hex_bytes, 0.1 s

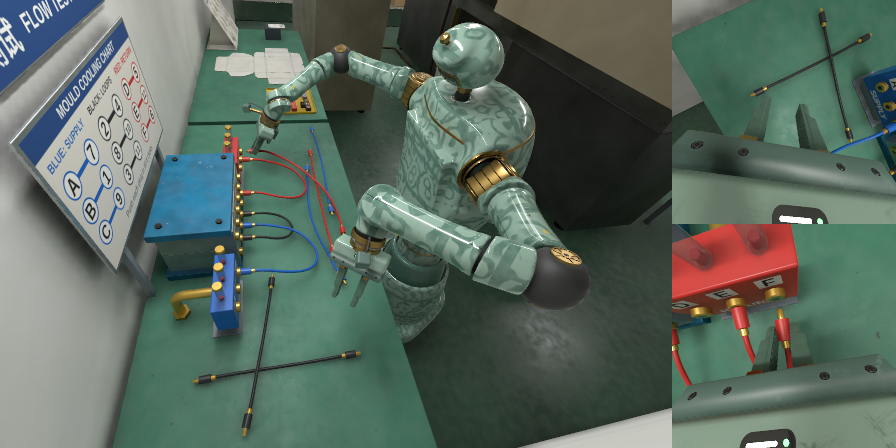R -247 694 989, -46 88 -9, -19 0 98, 17. L 71 584 327, -22 88 -41, -88 0 47, 34. Base. Camera 790, 6 74 67, 100 -9 0

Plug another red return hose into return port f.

800800800800800800FFF800800800800800800B1F800800800
